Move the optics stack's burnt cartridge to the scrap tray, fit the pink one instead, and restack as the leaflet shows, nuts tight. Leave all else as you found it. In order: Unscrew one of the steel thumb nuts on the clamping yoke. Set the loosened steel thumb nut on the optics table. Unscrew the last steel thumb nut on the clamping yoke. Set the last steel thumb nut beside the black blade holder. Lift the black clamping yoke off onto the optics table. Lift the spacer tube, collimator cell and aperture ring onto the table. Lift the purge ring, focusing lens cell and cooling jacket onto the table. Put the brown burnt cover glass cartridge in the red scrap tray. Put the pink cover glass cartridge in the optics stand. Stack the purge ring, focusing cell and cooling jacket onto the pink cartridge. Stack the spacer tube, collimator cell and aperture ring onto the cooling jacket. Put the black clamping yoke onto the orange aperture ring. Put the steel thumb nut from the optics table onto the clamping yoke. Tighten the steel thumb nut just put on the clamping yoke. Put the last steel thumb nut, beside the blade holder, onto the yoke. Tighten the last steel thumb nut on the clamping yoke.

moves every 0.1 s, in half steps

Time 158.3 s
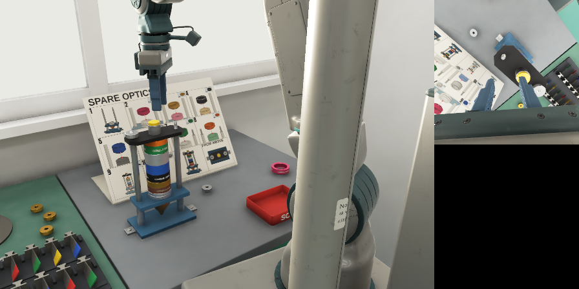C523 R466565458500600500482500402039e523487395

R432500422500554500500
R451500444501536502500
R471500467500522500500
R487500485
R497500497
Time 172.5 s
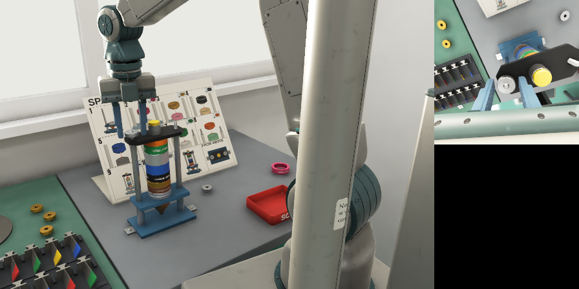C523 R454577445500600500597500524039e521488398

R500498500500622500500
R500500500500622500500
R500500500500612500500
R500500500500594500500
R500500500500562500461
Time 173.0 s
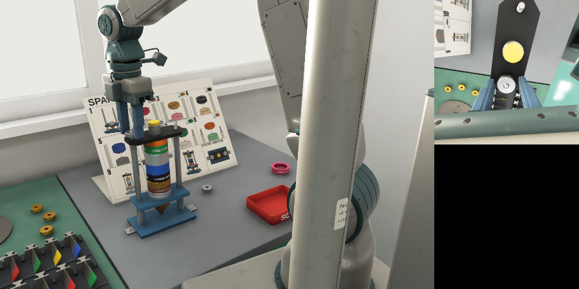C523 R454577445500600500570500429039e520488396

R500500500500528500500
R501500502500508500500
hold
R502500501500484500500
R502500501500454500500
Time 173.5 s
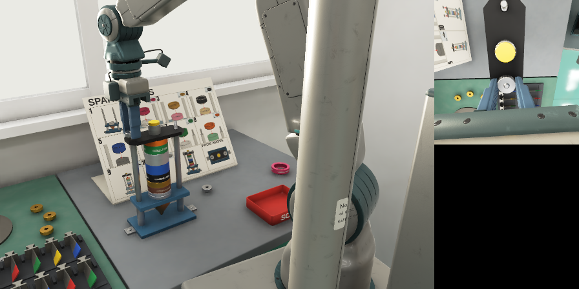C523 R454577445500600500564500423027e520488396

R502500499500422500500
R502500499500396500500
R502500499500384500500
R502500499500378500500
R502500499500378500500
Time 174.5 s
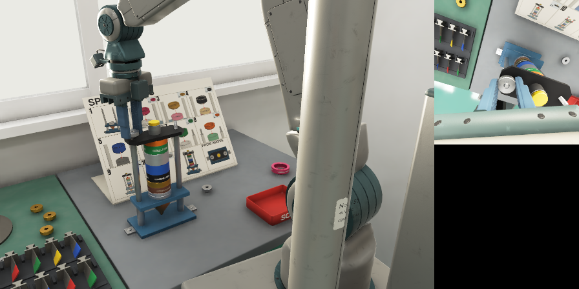C523 R454577445500600501541500591027e523488399

R502500499500378500500
R502500499500378500500
R502500499500378500500
R502500499500378500500
R502500499500378500500
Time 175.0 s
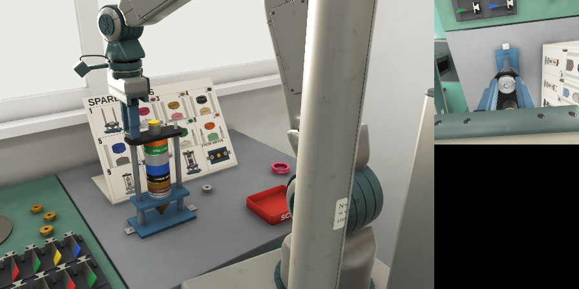C523 R454577445500600500436500577027e524488401

R502500499500378500500
R502500499500380500500
R502500499501380502500
R502500499501378502500
R502500499501378502500
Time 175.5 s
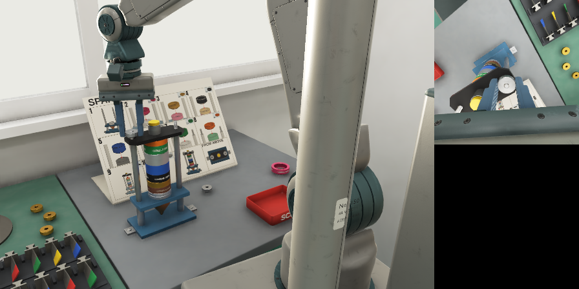C523 R454576445500600500403500477027e526488404

R502500499501388502500e503500503
R502500499501406502500
R502500499500436500500
R502500499500470500500
hold
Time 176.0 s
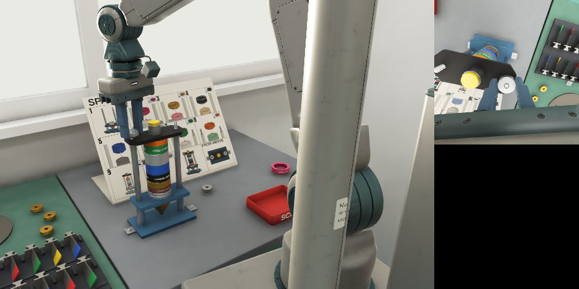C523 R454576445500600500441500419027e526488405

hold
R502500499498502501512
hold
R500500500500500500500
hold
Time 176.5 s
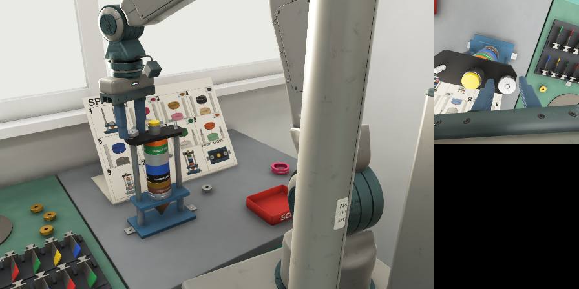C523 R454577445500600500441500419039e527488405

R498500501500506500500
R500500500500532500500
R500500500500560500500
R500500500500590500500
R500498500500610500500
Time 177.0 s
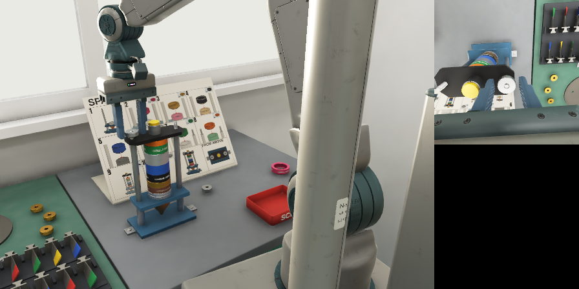C523 R454577445500600500414500449039e526488404

R500498500499620498500
R500500500499622498500
R500500500500622500500
R500500500500622500500
R500500500500622500500
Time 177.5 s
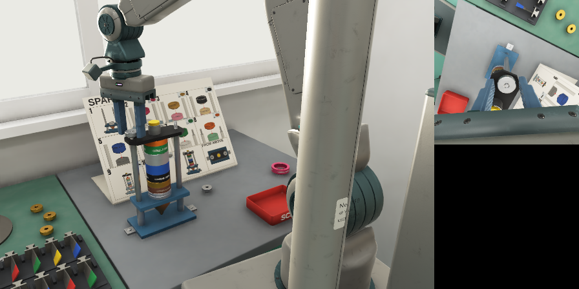C523 R454576445500600500416500554039e524488401

R500500500500620500500
R502500499499620498500
R502500499498622499500
R499500502500622500500
R500500500500622500500
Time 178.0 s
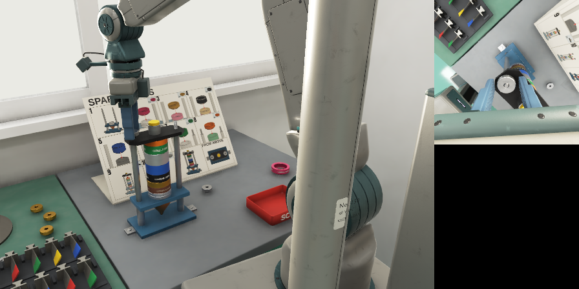C523 R454576445500600500511500599039e523488399

R502500499500622500500
R501500502500622500500
R500498500500622500500
R499498498498620501500
R500500500498620501500
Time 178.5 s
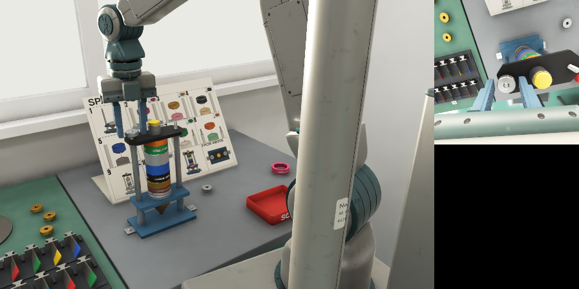C523 R454576445500600500594500534039e521488397

R501500502499622498500
R500500500499622498500
R500500500500618500500
R500500500500602500500
R500500500500580500461
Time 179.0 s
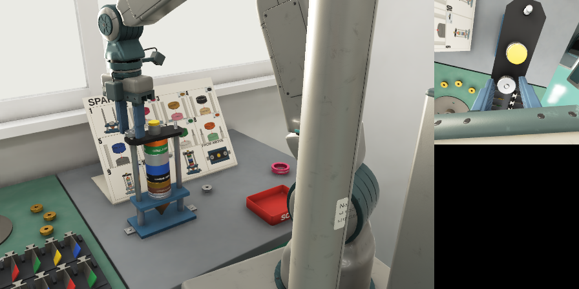C523 R454576445500600500576500435039e520488396

R500500500500546500500
hold
R501500502500502500500
R500500500500496500500
R500500500500470500500
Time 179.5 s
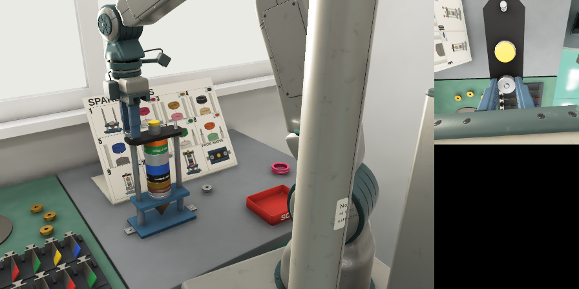C523 R454576445500600500562500421027e520488395

R500500500500438500500
R500500500500408500500
R500500500500390500500
R500500500501380502500
R500500500501378502500
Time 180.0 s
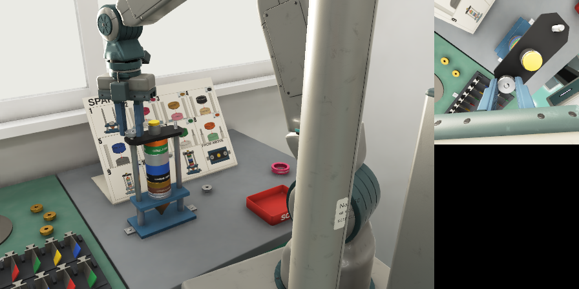C523 R454576445500600500600500492027e521488397

R500500500501378502500
R502500499501378502500
R502500499501378502500
R502500499500380500500
R502500499500380500500
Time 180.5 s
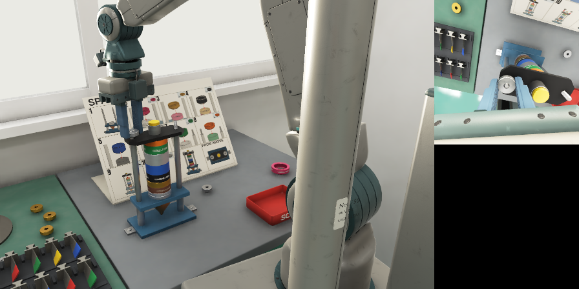C523 R454576445500600500551500586027e522488399

R502500499500378500500
R502500499500378500500
R502500499500378500500
R502500499500378500500
R500500500500378500500
